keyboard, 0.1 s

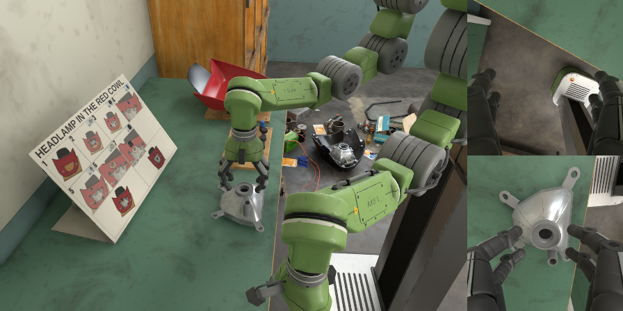R 15 638 708, 0 100 0, 99 0 -13, 59, tips 18 -38 147, 18 37 147, -18 37 147, -18 -38 147. L 96 605 314, 0 100 0, -28 0 96, 126, tips 18 74 147, 18 -74 147, -18 -74 147, -18 74 147. Base. Camera 730, -1 61 79, 100 2 0

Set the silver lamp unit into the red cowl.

R> f5
